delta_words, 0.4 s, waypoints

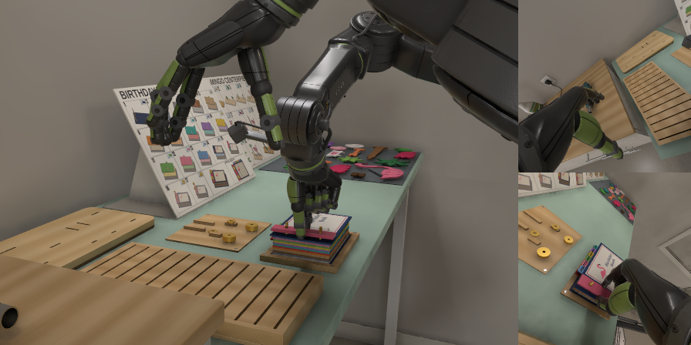R 82 297 860, 0 100 0, 37 0 93, 7, tips 15 32 124, 16 63 125, 6 45 62, -10 43 56, -22 42 51. L -38 92 557, 0 100 0, 96 0 -29, 96, tips 15 12 123, 21 -106 124, 4 -106 125, -13 -107 122, -28 -104 102. Base. Camera 331, 0 23 97, 100 -2 0

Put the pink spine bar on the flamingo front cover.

R right 0 open 8t500493500i499506500m500500501r500499501l500500500 L right 0 tipaway 0 B500500500
